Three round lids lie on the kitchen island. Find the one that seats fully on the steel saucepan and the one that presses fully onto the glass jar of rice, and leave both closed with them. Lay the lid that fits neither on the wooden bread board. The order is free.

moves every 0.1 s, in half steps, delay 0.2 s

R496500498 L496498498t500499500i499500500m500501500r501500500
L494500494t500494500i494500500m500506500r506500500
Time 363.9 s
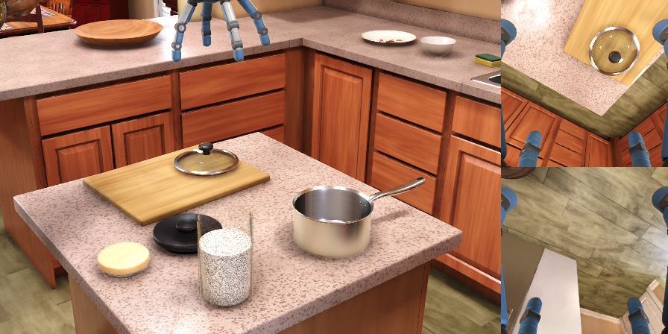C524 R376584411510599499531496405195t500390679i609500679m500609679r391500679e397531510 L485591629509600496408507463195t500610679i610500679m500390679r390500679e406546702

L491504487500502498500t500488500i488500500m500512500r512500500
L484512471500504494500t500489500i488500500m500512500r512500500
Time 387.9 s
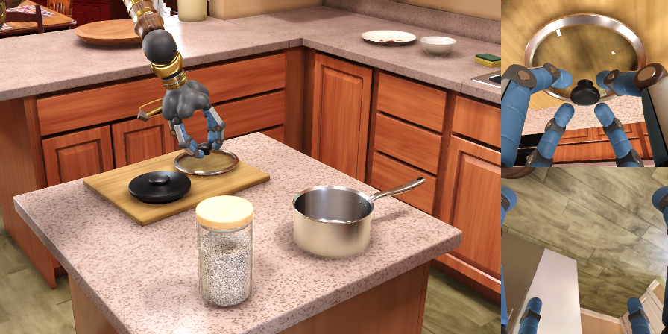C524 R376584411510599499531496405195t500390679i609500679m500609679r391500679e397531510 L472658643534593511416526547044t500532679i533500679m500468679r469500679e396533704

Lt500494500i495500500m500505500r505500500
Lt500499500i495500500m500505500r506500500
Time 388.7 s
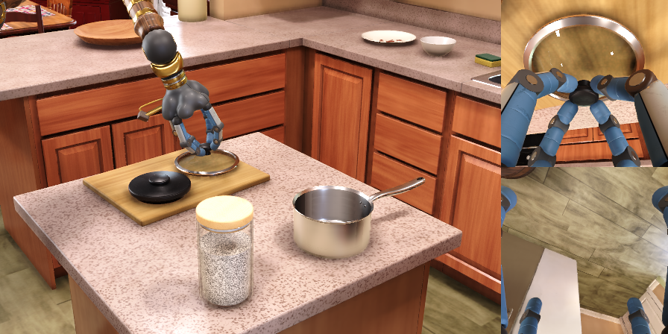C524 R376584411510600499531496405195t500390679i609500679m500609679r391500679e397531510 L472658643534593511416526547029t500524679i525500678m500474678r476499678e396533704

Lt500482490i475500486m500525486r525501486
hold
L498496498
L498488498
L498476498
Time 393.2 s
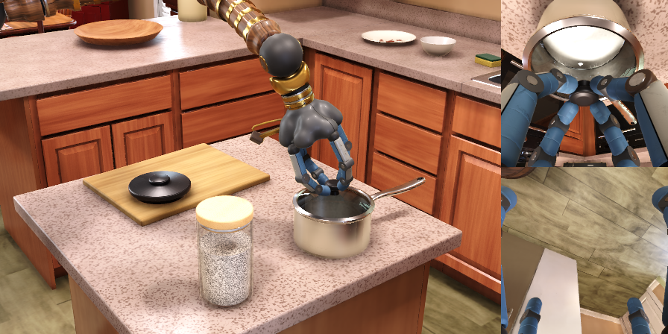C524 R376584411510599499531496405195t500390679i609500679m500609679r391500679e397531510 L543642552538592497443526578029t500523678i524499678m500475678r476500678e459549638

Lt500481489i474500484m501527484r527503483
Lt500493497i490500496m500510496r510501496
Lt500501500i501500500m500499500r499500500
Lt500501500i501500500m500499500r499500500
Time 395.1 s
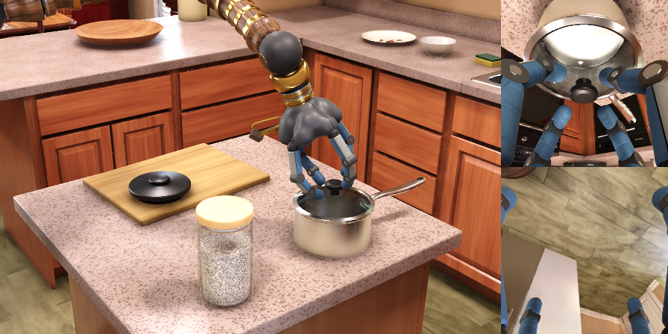C524 R376584411510600499531496405195t500390679i609500679m500609679r391500679e397531510 L542640552538592497443526578056t500538679i543501680m500462679r462500678e459548639

L466428506e487458513
L460416508498500500500e481456523
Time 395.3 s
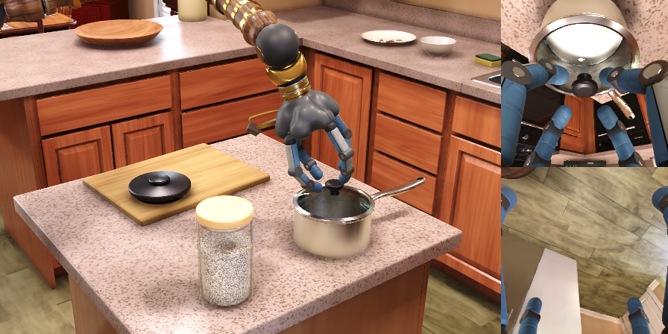C524 R376585411510600499531496405195t500390679i609500679m500609679r391500679e397531510 L540636552539592497443526578056t500538679i539500679m500462679r462500678e458546640

L455412511494502500500e476456534
L455414515492502500500e472462540
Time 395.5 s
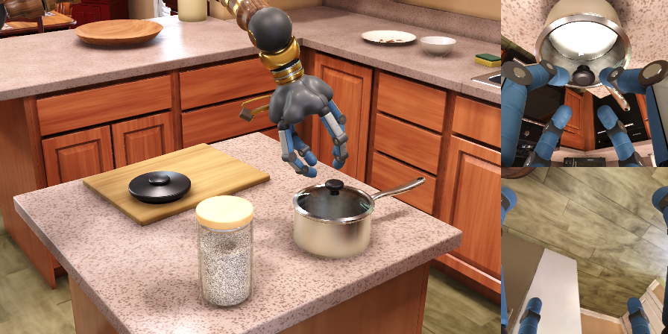C524 R376584411510599499531496405195t500390679i609500679m500609679r391500679e397531510 L537628553539592497443527578056t500538679i538500679m500462679r462500678e457541642

L461426514492500500500e474470536
L469442512494500500500e479476525
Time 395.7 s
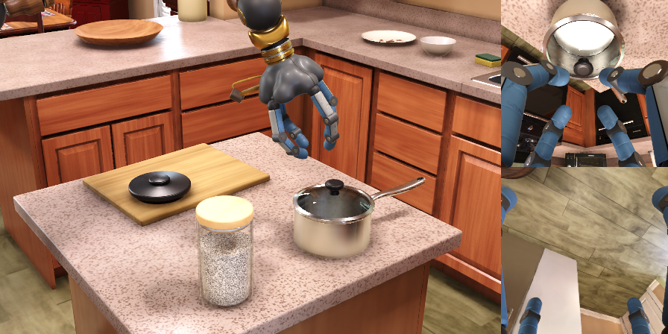C524 R376584411510599499531496405195t500390679i609500679m500609679r391500679e397531510 L532618554539592494444529577056t500538679i538500679m500462679r462500678e453535646

L478460507496502502500e487486515
L486476503498502502500
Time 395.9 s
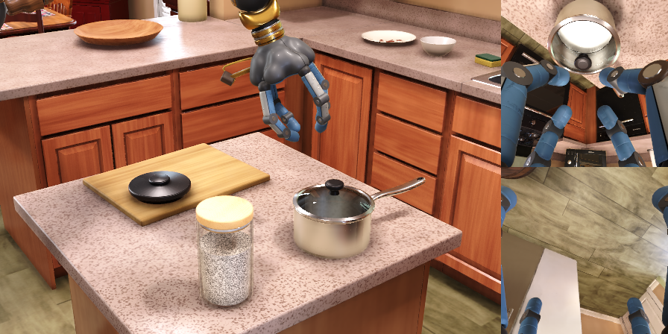C524 R376584412510599499531496405195t500390679i609500679m500609679r391500679e397531510 L528611556539592491444531576056t500538679i538500679m500462679r462500678e450531651

L492488500498500500500
hold
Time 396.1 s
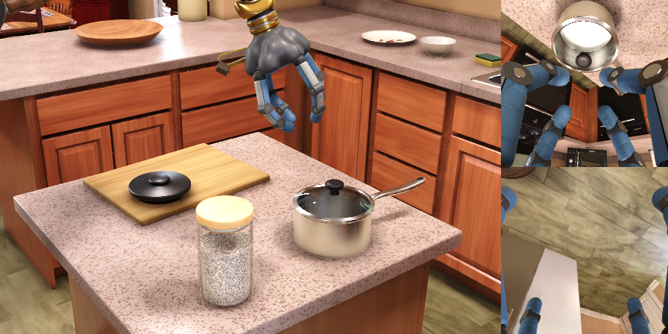C524 R376584412510600499531496405195t500390679i609500679m500609679r391500679e397531510 L526607557538592490444532577056t500538679i538500679m500462679r462500678e448528654

hold
hold
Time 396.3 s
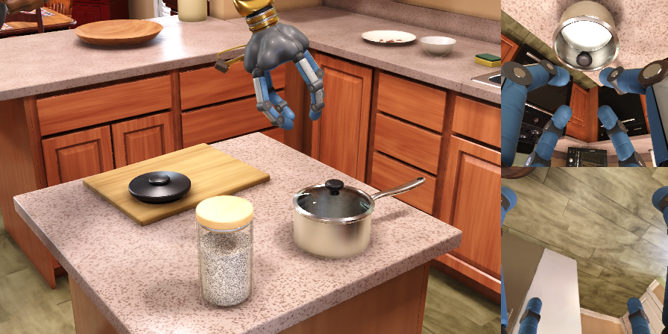C524 R376585411510600499531496405195t500390679i609500679m500609679r391500679e397531510 L526607557539592489444532576056t500538679i538500679m500462679r462500678e447528654

hold
hold
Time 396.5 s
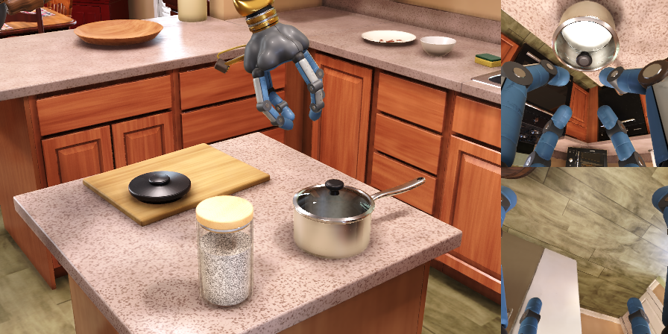C524 R376584411510600499531496405195t500390679i609500679m500609679r391500679e397531510 L526607557539592489444532576056t500538679i538500679m500462679r462500678e447528655

hold
hold
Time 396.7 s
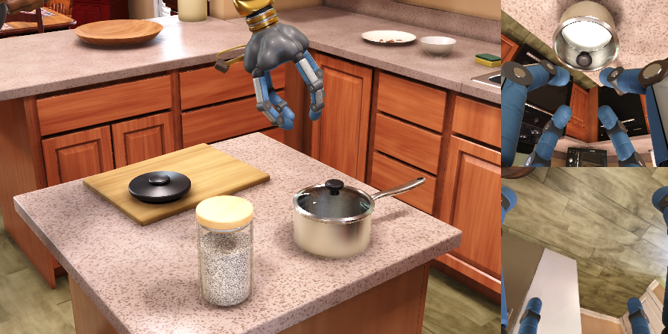C524 R376584411510599499531496405195t500390679i609500679m500609679r391500679e397531510 L526607557538592489444532576056t500538679i538500679m500462679r462500678e447528655

hold
hold
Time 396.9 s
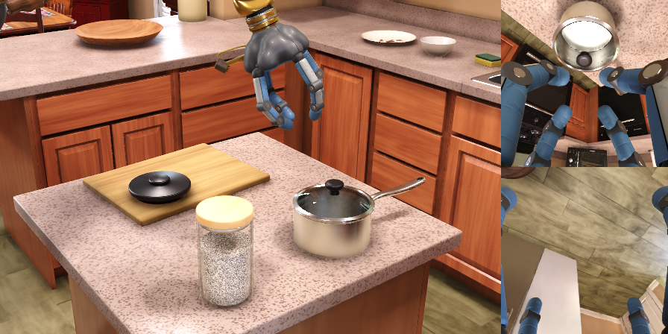C524 R376584411510599499531496405195t500390679i609500679m500609679r391500679e397531510 L526607557538592489444532576056t500538679i538500679m500462679r462500678e447528655

hold
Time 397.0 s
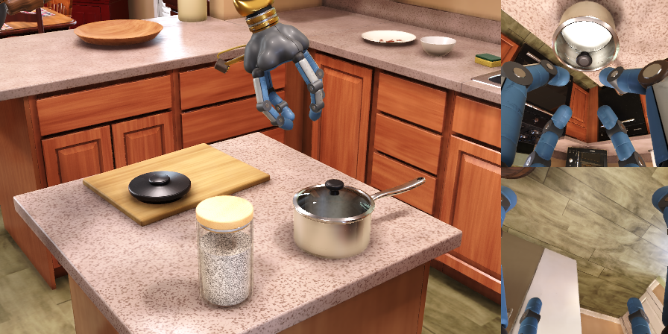C524 R376584411510599499531496405195t500390679i609500679m500609679r391500679e397531510 L526607557538592489444532576056t500538679i538500679m500462679r462500678e447528655

hold
hold
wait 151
done
